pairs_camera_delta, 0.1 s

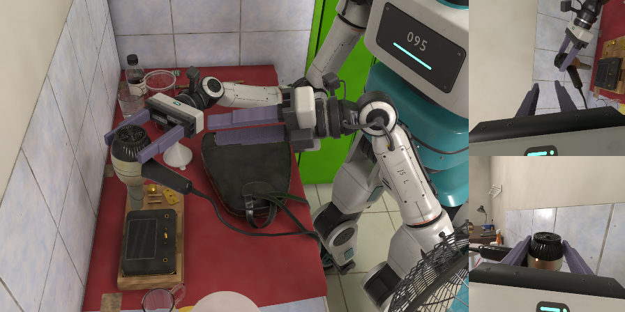R -213 -18 918, -58 50 -64, -81 -39 43, 80. L -26 -44 795, -97 9 22, 24 47 85, 42. Base. Camera 982, 1 -70 -72

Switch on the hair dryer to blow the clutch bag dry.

R: position x=+7 y=+9 z=-11 rotation rx=-0.4 ry=+0.2 rz=+0.0 grip=-9 | L: position x=+0 y=+0 z=+0 rotation rx=+0.0 ry=-0.1 rz=+0.1
